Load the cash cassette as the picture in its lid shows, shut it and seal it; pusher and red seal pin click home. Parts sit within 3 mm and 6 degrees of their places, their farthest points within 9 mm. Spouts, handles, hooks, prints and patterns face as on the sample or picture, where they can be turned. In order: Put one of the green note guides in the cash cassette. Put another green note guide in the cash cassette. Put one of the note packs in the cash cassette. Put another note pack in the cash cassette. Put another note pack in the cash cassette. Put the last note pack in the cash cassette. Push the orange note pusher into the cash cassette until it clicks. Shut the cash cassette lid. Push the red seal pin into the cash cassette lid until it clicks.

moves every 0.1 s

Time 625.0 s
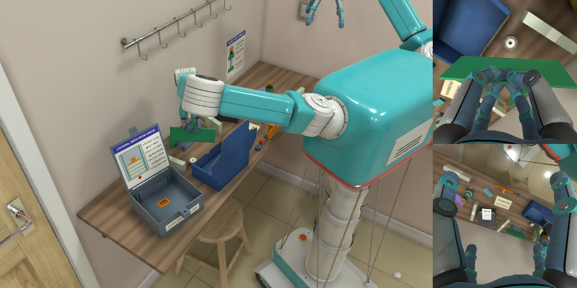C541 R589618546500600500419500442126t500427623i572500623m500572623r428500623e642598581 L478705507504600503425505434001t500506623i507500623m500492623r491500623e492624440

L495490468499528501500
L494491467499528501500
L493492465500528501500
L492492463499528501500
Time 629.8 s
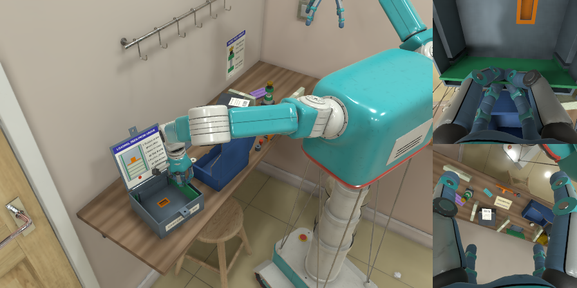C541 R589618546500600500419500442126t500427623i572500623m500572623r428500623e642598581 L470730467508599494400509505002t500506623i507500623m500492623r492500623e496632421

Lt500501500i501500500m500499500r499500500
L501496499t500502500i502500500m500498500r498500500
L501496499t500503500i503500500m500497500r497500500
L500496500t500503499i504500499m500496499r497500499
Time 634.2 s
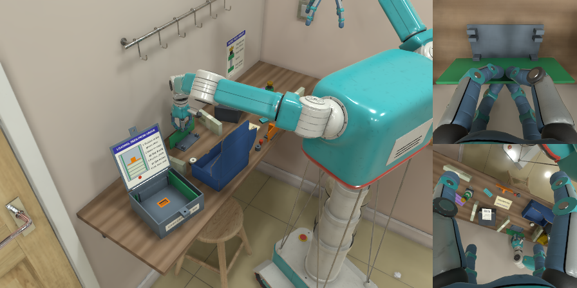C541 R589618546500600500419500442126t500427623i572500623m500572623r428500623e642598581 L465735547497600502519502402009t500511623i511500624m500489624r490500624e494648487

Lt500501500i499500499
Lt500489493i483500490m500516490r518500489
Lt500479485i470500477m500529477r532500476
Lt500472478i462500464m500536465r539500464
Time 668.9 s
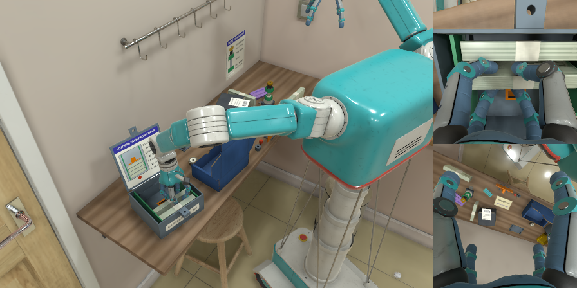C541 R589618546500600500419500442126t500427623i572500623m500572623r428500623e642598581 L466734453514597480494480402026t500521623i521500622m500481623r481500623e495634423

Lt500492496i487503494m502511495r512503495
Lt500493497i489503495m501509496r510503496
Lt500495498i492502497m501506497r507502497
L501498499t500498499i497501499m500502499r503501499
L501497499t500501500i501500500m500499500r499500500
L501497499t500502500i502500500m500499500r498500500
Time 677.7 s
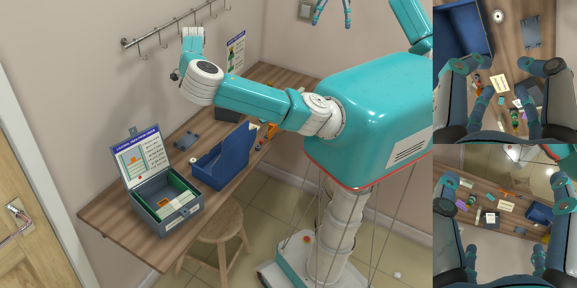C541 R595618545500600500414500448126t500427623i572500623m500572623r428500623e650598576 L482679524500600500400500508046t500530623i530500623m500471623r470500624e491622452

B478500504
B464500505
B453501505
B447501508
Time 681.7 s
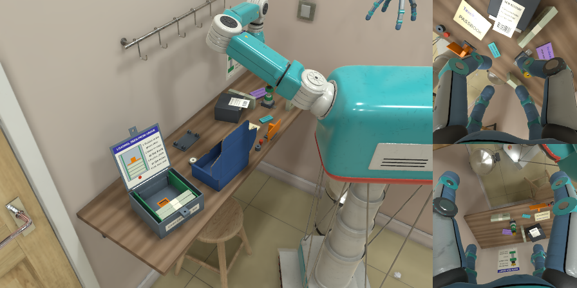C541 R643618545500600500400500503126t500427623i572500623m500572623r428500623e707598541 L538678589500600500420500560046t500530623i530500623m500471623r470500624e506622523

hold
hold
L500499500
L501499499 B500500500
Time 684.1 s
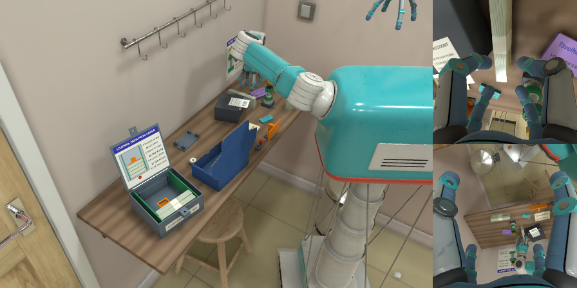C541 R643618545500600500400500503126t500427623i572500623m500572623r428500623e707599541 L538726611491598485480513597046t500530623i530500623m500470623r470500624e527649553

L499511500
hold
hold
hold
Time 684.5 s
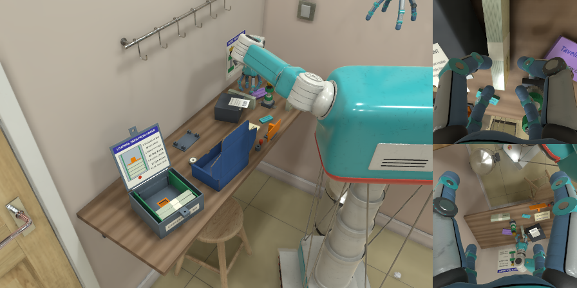C541 R643618545500600500400500503126t500427623i572500623m500572623r428500623e707599541 L538729612491599485480513597046t500530623i530500623m500470623r470500624e527650553

hold
hold
L499500498
L497501497
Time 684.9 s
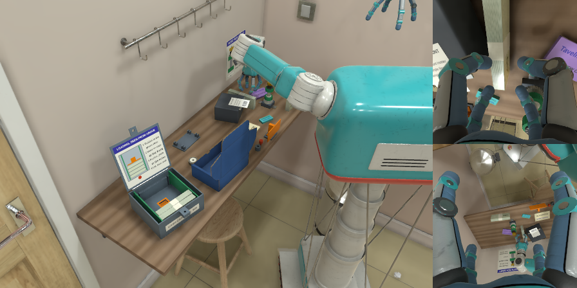C541 R643618545500600500400500503126t500427623i572500623m500572623r428500623e707599541 L538729612491599486480512597046t500530623i530500623m500470623r470500624e527650553

L496501496500499500500
L496501496
L497502496500499500500
L497502496
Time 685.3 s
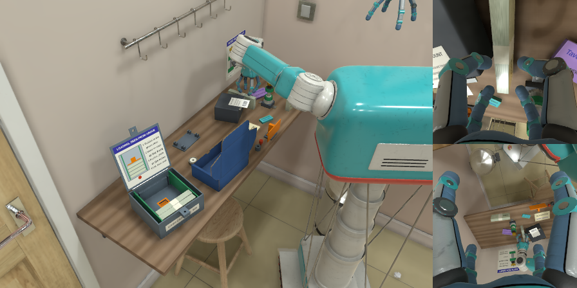C541 R643618545500600500400500503126t500427623i572500623m500572623r428500623e707599541 L536731610491599485479513597046t500530623i530500623m500470623r470500624e526651552

L496501496501499500500
L496501496
L497503497
L499504498
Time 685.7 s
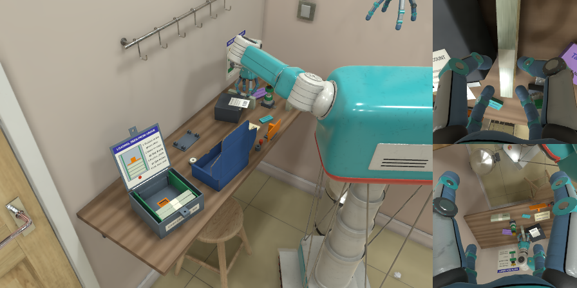C541 R643618545500600500400500503126t500427623i572500623m500572623r428500623e707599541 L535732609491599486478512597046t500530623i530500623m500470623r470500624e524651551

L500504499
L500504499
L500504499
L500504500
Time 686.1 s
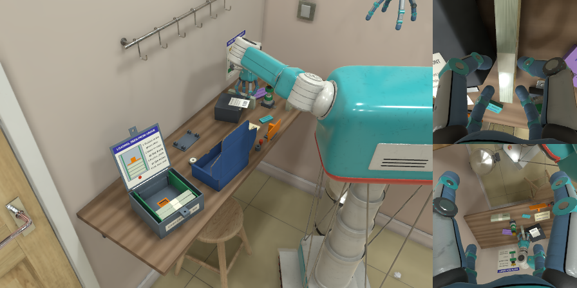C541 R643618545500600500400500503126t500427623i572500623m500572623r428500623e707599541 L535734609491599486478512597046t500530623i530500623m500470623r470500624e524652551

L500504500
L500504499
L500504499
L500504499
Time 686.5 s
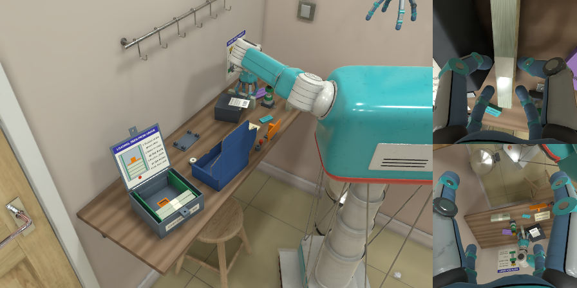C541 R643618545500600500400500503126t500427623i572500623m500572623r428500623e707599541 L535737609491599486478512597046t500530623i530500623m500470623r470500624e525654551

hold
hold
hold
Lt500495500i496500500m500505500r506500499
hold
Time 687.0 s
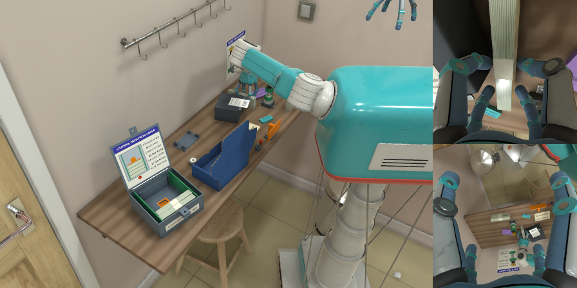C541 R643618545500600500400500503126t500427623i572500623m500572623r428500623e707599541 L535738609491599486478512597042t500528623i529500623m500472623r472500623e525654552

Li496500500r506500500
Lt500495500i496500500m500505500r505500500
Lt500496500i496500500m500505500r504500500
Lt500495500i496500500m500505500r505500500
Lt500501500i496500500m500501500r501500500
Lt500501500i498500500
Lt500489495i486500494m500516493r516500493
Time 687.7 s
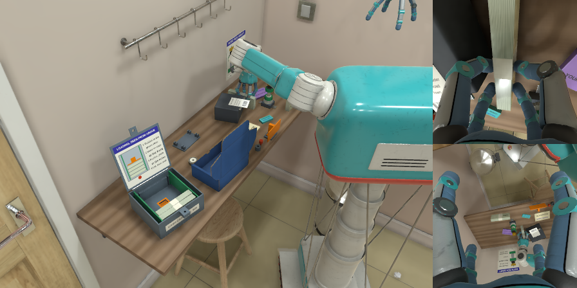C541 R643618545500600500400500503126t500427623i572500623m500572623r428500623e707599541 L535738609491599486478512597033t500523623i523500623m500477624r477500624e525654552

Lt500477488i472500484m500530482r531500482
Lt500470481i463500472m500539471r540500470
Li465500474
Lt500473483i466500476m500536474
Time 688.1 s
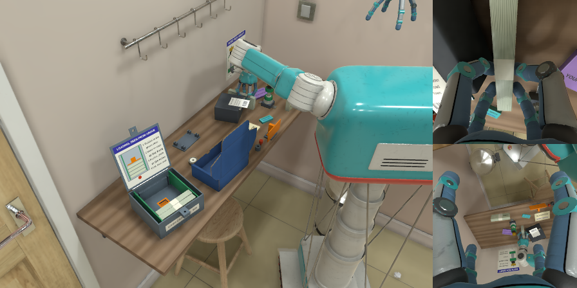C541 R643618545500600500400500503126t500427623i572500623m500572623r428500623e707599541 L535738609491599486478512597025t500519622i520500621m500481622r479500623e525655552

Lt500478487i472500482m500531480r533500477
Lt500481490i476500487m500527485r529500482
hold
Li476500486r529500481
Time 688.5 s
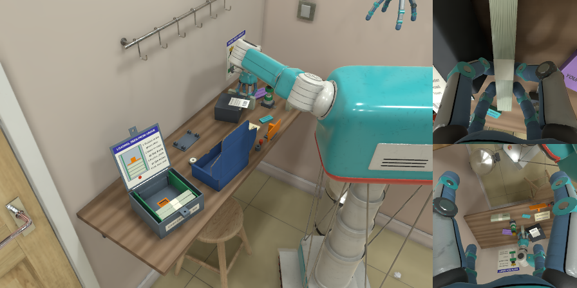C541 R643618545500600500400500503126t500427623i572500623m500572623r428500623e707599541 L535738609491599486478512597026t500520622i520500621m500481622r479500623e525655552

L500495499
L500489499
L500479499500499500500
L500470498500498500500
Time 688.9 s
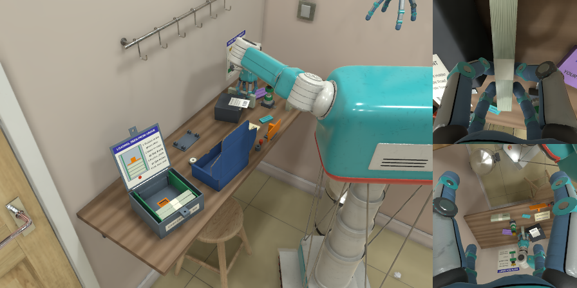C541 R643618545500600500400500503126t500427623i572500623m500572623r428500623e707599541 L535734609491599486478512597026t500520622i520500621m500481622r479500623e524652551

L499461496500496500500t500478487i472500483m499530481r533500477
L498454493500493500500t500476485i469500480m499533478r536500474
L497451488501491499500t500473483i466500476m499536474r538500470e485469484
L495456481501491499500m499536474e482470480
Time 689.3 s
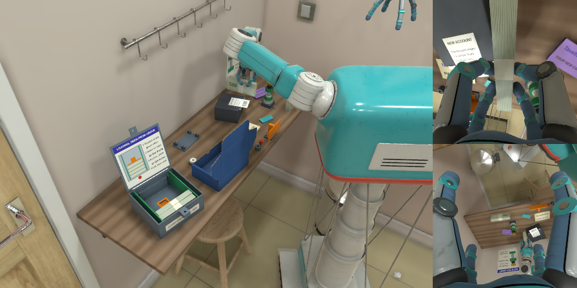C541 R643618545500600500400500503126t500427623i572500623m500572623r428500623e707598541 L534715606493599486469511594025t500519622i520500621m500481622r479500623e519641546

L492465472500491499500m499536474
L489475463500490499500m499536474
L486484456500489499500m499536474r538500469
L484492452500488498500m499536474
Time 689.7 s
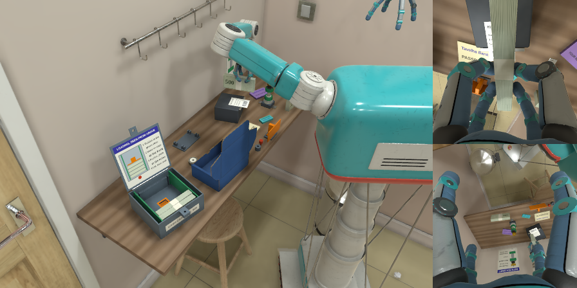C541 R643618545500600500400500503126t500427623i572500623m500572623r428500623e707598541 L529704591497599486455511588025t500519622i520500621m500481622r479500623e508632532

L482497450500487498500m498536474
L480499449500486498500m498536474
L479498450500486498500i466501476m498535474
L478497451499486499500i466501476m498535474
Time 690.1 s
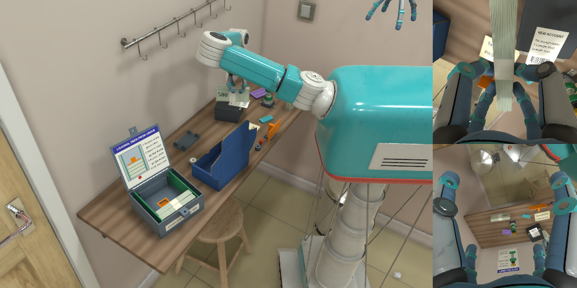C541 R643618545500600500400500503126t500427623i572500623m500572623r428500623e707598541 L521704569503599486438512577025t500519622i520500621m500481622r479500623e497630510

L478496452499486499500i466501476m498535474
L477495452499486498500i466501476m498535474
L476495452499486498500m498535475
L475495452498486498500i466501477m498535475e500500448
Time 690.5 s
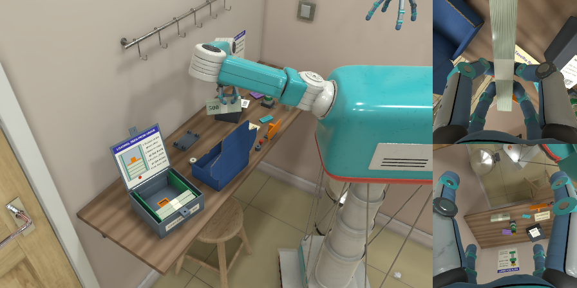C541 R643618545500600500400500503126t500427623i572500623m500572623r428500623e707598541 L511703548508599487423515562025t500519622i520500621m500481622r479500623e494629487

L475495453498487498500i467501477m498535475r539501469e503503449
L475496453498487499500i467501477m498535475r539501469e507502451
L474497453498486499500i467501477m498535475r539501469e510502454
L474498453498486498500i467501477m498535475e512503457
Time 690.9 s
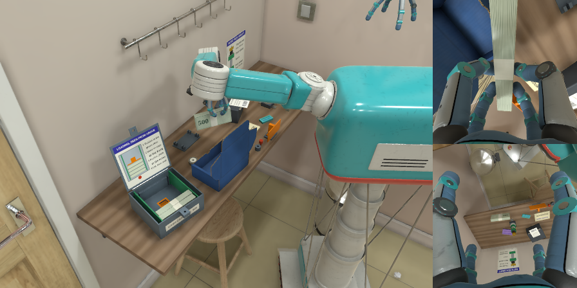C541 R643618545500600500400500503126t500427623i572500623m500572623r428500623e707599541 L499702528514598486412518544025t500519622i520500621m500481622r480500623e497630465

L474498454498487498500i467501477m497535475
R500499500 L473499454498488499500i467501477m497535475
L473500454497488499500i467501477m497535475
L473500454497488499500i467501477m497535475e515491479
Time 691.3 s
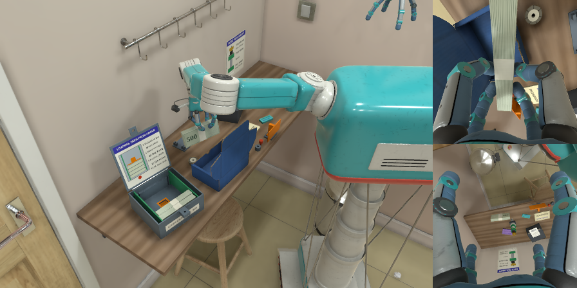C541 R643617545500600500400500503126t500427623i572500623m500572623r428500623e707598541 L488702507519597486406522526025t500519622i520500621m500481622r480500623e503629449

L473501453497489499500i467501477m497535475r539501468e515481487
L473502454498490499500i467501477m497535475r539501468e513476496
L473502455498491499500i467501477m497535475r539501468e509477503
L473503455498492500500t499474482i467501477m497535475r539501468e505480508
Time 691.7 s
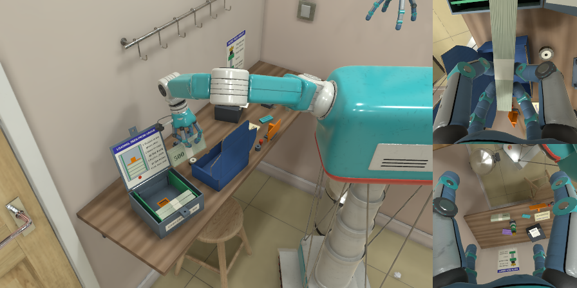C541 R643618545500600500400500503126t500427623i572500623m500572623r428500623e707599541 L476703487523596487404525510025t500519622i520500621m500481622r480500623e509620446

L472505454498495500500t499474482i467501477m497535475r539501468e501484512
L472506455499498500500t499474482i467501477m497535475r539501467e497489516
L474508458t499474483i467501478m497535475e494495517
L477510462t499474483i467501477m497535475r539501467e491501516
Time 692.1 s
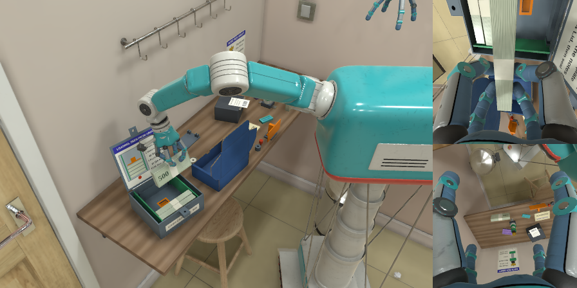C541 R643618545500600500400500503126t500427623i572500623m500572623r428500623e707599541 L464707467525596487403525504025t500519622i520500621m500481622r480500623e508615453

L482511471t499474483i467501478m497535475r539501467e489505516
L489512482t499474483i467501478m497535475r539501467e490505515
L495509491t499474483i467501478m497535475r539501467e493504511
Lt499474483i467501478m497535475r539501467e497501505
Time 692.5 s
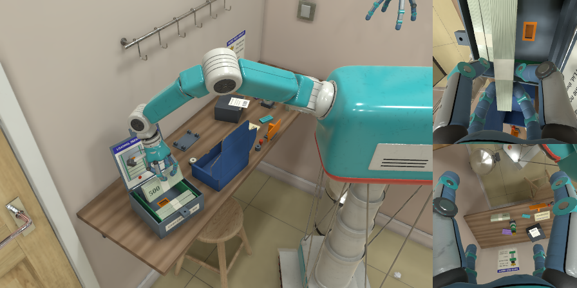C541 R643618545500600500400500503126t500427623i572500623m500572623r428500623e707599541 L458713458525596486403525505025t500519622i520500621m500481622r480500623e504618459

Lt499474483i467501478m497535475r539501467
L500499500t499474483i467501478m497535475r539501466
Lt499474483i467501478m497535475r539501466
Lt499474483i467501478m497535475r539501466
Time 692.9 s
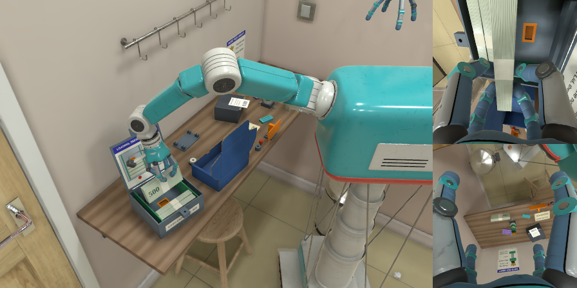C541 R643617545500600500400500503126t500427623i572500623m500572623r428500623e707598541 L458713458524596486403525505025t500519622i520500621m500481622r480500623e503618459

Lt499474483i467501478m497535475r539501466
L501498499t499474483i467501478m496535475r540501466
L502501499t499474483i467501478m496535475r540501466
L504503498499500499500i468501478m496535475
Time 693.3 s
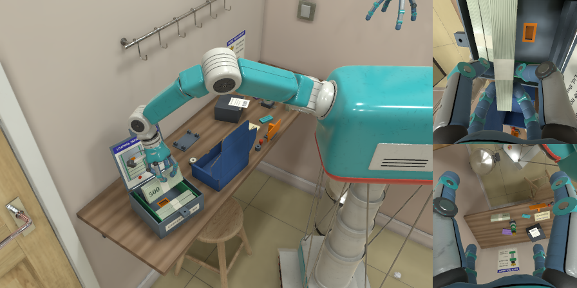C541 R643618545500600500400500503126t500427623i572500623m500572623r428500623e707598541 L459713458524596486403525505025t500519622i520500621m500481622r480500623e503618459

L505504498498500498500i468501478m496535475r540501465
L504504498498500498500i468501478m496535475r540501465
L502506499i468501478m496535475r540501465
L500509499499500499500i468501478m496535475r540501465
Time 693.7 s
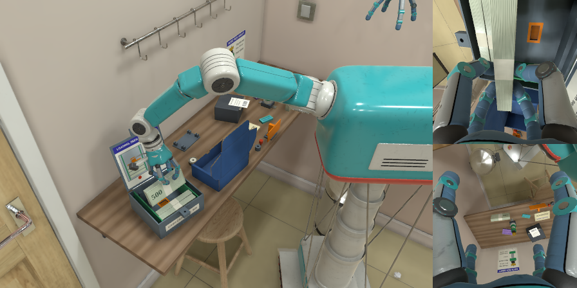C541 R643618545500600500400500503126t500427623i572500623m500572623r428500623e707598541 L460716458527595484404528504025t500519622i520500621m500481622r480500623e502619460

L499509498499500500500t499474483i468501479m496535476r540501465
L498508498499500502500t499474483i468501479m496535476r540501465
L501510499497500504500t499474483i468501479m496535476r540501465
L504515501495500505500t499474483i468501479m496535476r540501465
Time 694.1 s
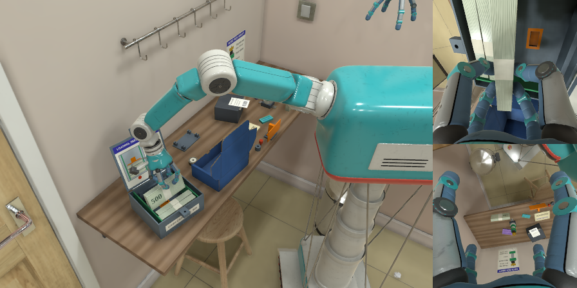C541 R643617545500600500400500503126t500427623i572500623m500572623r428500623e707598541 L460721457524595482403525504025t500519622i520500621m500481622r480500623e500621463

L504519502496500504500t499474483i468501479m496535476r540501465
L503521502498500503500t499474483i468501479m496535476r540501465e492507517
L501520500t499474482i468501479m496535475r540501464e490510521
L501518498t499474482i468501479m496535475r540501464e491511520
